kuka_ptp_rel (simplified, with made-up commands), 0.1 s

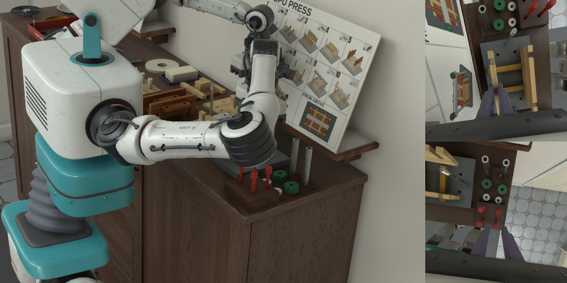R joints 128 61 -104 118 -65 99 -129, 361 -268 122, 0 0 -100, 9 -100 0, 30. L joints 126 -4 -124 63 -41 81 145, 504 -20 109, 0 0 -100, -100 -8 0, 11. Torso joints 355. Base. Camera -438 -1458 913, 44 77 -46, 88 -48 5

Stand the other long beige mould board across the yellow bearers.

L: PTP_REL {A1 -0.01, A2 0.05, A3 -0.08, A4 0.25, A5 -0.03, A6 -0.25, A7 0.30}
L: GRIP(0.1)
